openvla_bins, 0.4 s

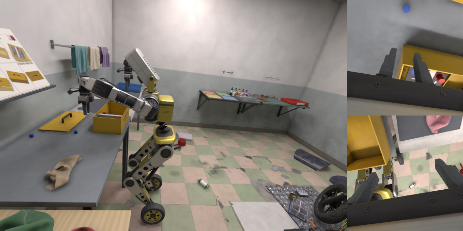R -419 -259 1440, -13 93 35, -13 -37 92, 110. L -576 -22 1051, -12 93 35, -10 -36 93, 33. Base. Camera 1400, 13 -93 -35

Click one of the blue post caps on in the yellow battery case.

128 128 128 128 128 128 255 79 158 126 127 128 128 83 128 128 128
